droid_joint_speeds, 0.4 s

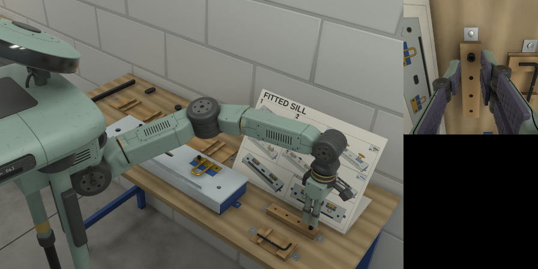R joints 15 105 92 62 75 95 4, 657 -468 74, -1 1 -100, -99 -13 1, 25. Torso joints 619. Base. Camera -156 -898 976, 54 60 -59, 75 -67 1

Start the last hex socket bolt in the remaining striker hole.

[-0.02, -0.05, 0.03, 0.05, 0.03, -0.06, -0.03, 0.79, 0.000, 0.000, 0.000, 0.000]
